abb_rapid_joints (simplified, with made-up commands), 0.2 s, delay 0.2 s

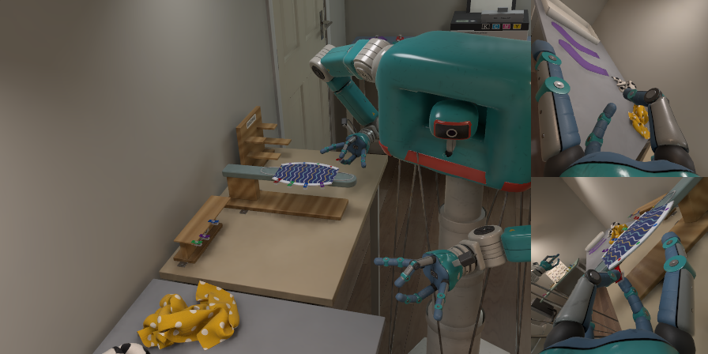R joints -37 72 -83 101 -117 -102 -36, -2 -425 131, 99 8 -9, -9 -9 -99, 0, tips 0 -7 122, 75 0 122, 0 6 121, -81 0 120. L joints 55 54 -87 115 -38 -58 -68, 535 159 245, 94 -34 -9, 8 -4 100, 18, tips 0 16 123, 95 0 110, 0 -16 123, -96 0 109. Torso joints 558. Base. Camera 1278 649 988, -58 -66 -48, -71 70 -10
T_ROB_R: MoveAbsJ [-36.8,72.4,-82.9,100.6,-116.8,-101.9,-36.3], v10, fine, tool0;
T_ROB_R: g_MoveTo 0.1;
T_ROB_R: Set_thumb [0.0,-7.1,121.8];
T_ROB_R: Set_index [75.0,0.0,122.1];
T_ROB_R: Set_middle [0.0,6.4,120.8];
T_ROB_R: Set_ring [-80.8,0.0,120.1];
T_ROB_L: MoveAbsJ [54.8,54.2,-87.5,114.9,-37.7,-58.5,-67.9], v10, fine, tool0;
T_ROB_L: g_MoveTo 18.3;
T_ROB_L: Set_thumb [0.0,16.1,122.9];
T_ROB_L: Set_index [94.5,0.0,110.1];
T_ROB_L: Set_middle [0.0,-15.6,123.1];
T_ROB_L: Set_ring [-96.1,0.0,108.5];
Set_torso [558.0];
Set_base [0.0,0.0,0.0];

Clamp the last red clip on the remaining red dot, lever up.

T_ROB_R: MoveAbsJ [-36.0,72.8,-82.5,101.6,-116.2,-100.8,-36.5], v30, fine, tool0;
T_ROB_R: g_MoveTo 0.0;
T_ROB_R: Set_thumb [0.0,15.1,104.7];
T_ROB_R: Set_index [74.9,0.0,122.2];
T_ROB_R: Set_middle [0.0,-21.6,97.8];
T_ROB_R: Set_ring [-84.9,0.0,117.2];
T_ROB_L: g_MoveTo 18.4;
T_ROB_L: Set_index [96.7,0.0,107.9];
T_ROB_L: Set_middle [0.0,-15.9,122.7];
T_ROB_L: Set_ring [-96.2,0.0,108.4];
